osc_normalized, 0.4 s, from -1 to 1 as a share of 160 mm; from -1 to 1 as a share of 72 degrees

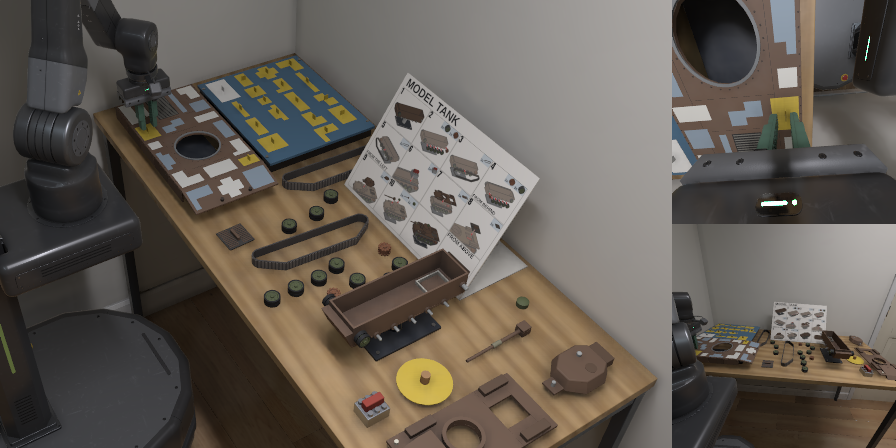R 313 140 887, 0 0 -100, -100 1 0, 17. Base. Camera -302 -1422 2102, 44 58 -68, 82 -56 5

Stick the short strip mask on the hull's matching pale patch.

[0.433, -0.009, 0.090, 0.000, 0.000, 0.000, 0.69, 0.000, 0.000, 0.000]
